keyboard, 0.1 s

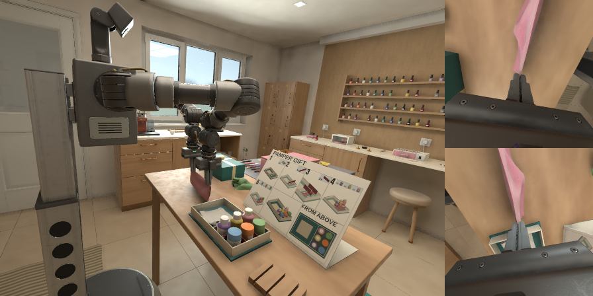R -37 363 859, 5 100 3, 85 -6 52, 2. L -129 361 1013, 5 100 2, -85 5 -52, 2. Base. Camera 466, 2 22 97, 100 -8 0

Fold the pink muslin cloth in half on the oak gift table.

R> a5 f5 s3 l1 x2 L> a5 f5 s3 l1 x2
